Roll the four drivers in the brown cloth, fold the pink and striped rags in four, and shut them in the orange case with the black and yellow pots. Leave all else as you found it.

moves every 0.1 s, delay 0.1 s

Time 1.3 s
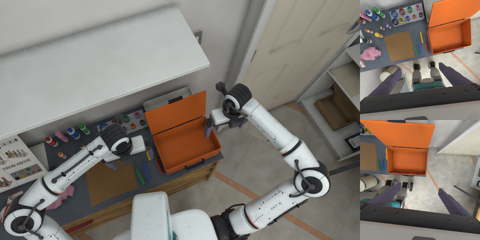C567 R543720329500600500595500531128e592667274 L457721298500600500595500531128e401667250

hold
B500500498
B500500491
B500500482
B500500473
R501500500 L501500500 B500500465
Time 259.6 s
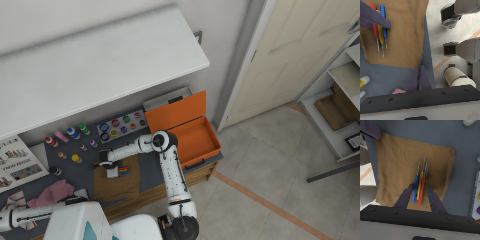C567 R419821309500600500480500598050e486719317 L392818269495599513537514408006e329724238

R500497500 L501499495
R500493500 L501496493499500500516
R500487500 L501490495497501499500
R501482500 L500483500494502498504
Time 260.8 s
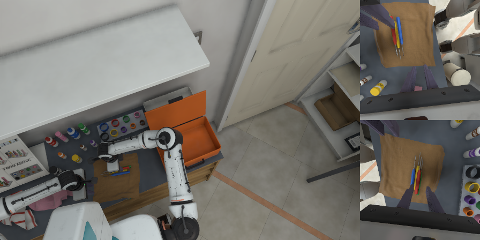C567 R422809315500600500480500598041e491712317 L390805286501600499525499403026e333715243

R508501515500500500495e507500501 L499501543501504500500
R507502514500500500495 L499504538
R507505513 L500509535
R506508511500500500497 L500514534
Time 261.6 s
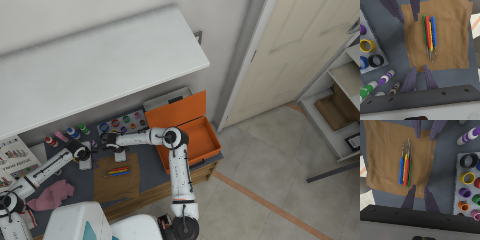C567 R428814327500600499480501598027e497716318 L390812318501600499520499402026e349724259

L500506506
hold
hold
R502505499 L501505500
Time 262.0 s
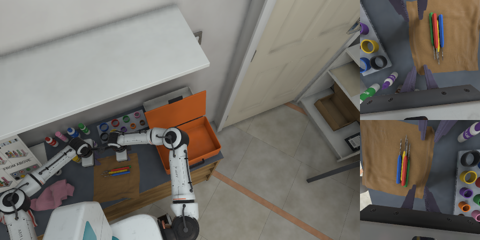C567 R429816328500600499480501598027e497717319 L390816322501600500520499402026e352727261

R503511499 L502511501
R503513499 L502513502
R502511500 L501511502
R501508500 L501508500
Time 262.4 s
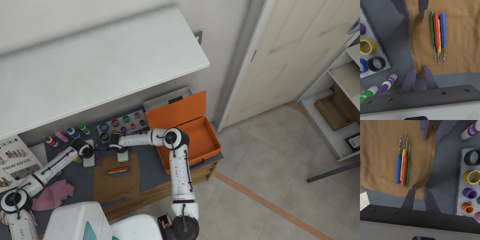C567 R430819328500600499480501598027e497719319 L391819322501600500520500402026e353729261

R500506500 L501505500
hold
L500502500
R500502500500500500495 L500502500500500500497
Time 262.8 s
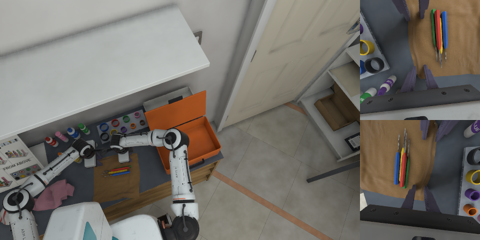C567 R430821328500600500480500598027e497720319 L391821322501600500520500402026e353730261

hold
hold
R500502499
hold
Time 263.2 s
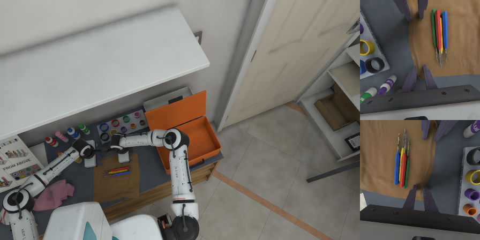C567 R430821328500600500481500598022e497720319 L391821322500600500520500402023e353730261

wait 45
R500502499500500500496 L500502500499500500495
hold
R500502500499500500494 L500502500500500500494
L500502501
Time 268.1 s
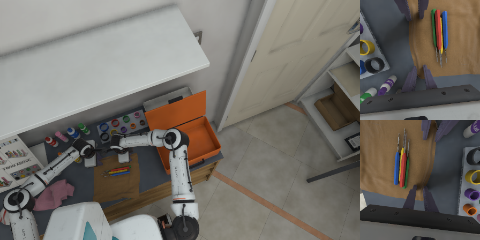C567 R430821328500600501481499598022e497720319 L391821322500600500520500402023e354730261

R500502501500500500494 L500502501499500500494
hold
R500502501500500500497 L500502500500500500497
L500502501e501496501
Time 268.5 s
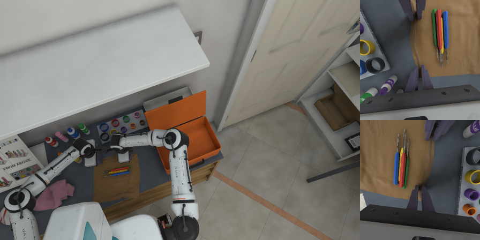C567 R430821328500600500480500598011e497720319 L391821323500600500520500402011e354730262

R500502501499500499497 L500502501500500500497e502498502
Re497498500
R500502502500500500500 L500502501e500502500
Re500499500 Le499504499
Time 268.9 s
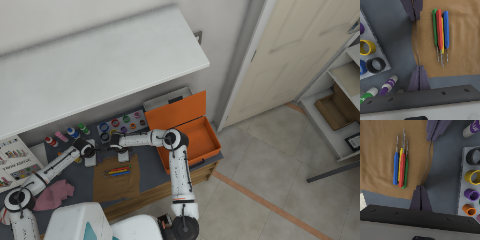C567 R430821329500600500481501598002e496720319 L391821323500600500520500402002e355729262

L499502501500500499497
R500502502500500500504
L499502501500500500500
L499502501500500500504
